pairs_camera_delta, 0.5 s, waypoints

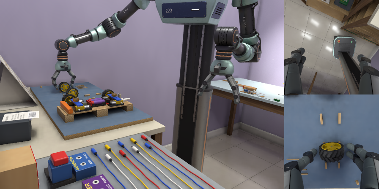R -466 -56 1324, -3 96 27, -82 12 -55, 72, tips 0 -45 145, 12 45 146, -12 45 147. L 306 6 890, -4 96 26, -80 -19 56, 126, tips 0 75 145, 12 -74 147, -12 -74 147. Base. Camera 379, 4 -96 -27

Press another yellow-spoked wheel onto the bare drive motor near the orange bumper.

R: position x=+1 y=+4 z=+1 rotation rx=+0.1 ry=+0.0 rz=+0.2 grip=+1 thumb thumb_x=+0 thumb_y=-1 thumb_z=+0 index index_x=+0 index_y=+0 index_z=+0 middle middle_x=+0 middle_y=+0 middle_z=+0 | L: position x=+0 y=+0 z=+0 rotation rx=+0.0 ry=+0.0 rz=+0.1 | base forward=+0 left=+0 turn_left=+0.0
